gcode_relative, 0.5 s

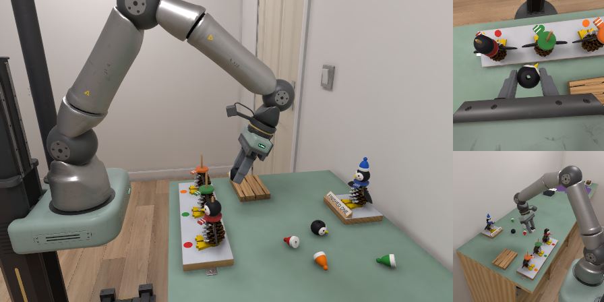R 448 -90 155, -44 1 -90, 1 100 0, 38. Base. Camera 303 -783 485, 16 92 -35, 99 -17 0

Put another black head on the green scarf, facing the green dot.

G91 G1 X-50.4 Y32.0 Z19.2 A0.1 B-0.3 C34.8 S32.7
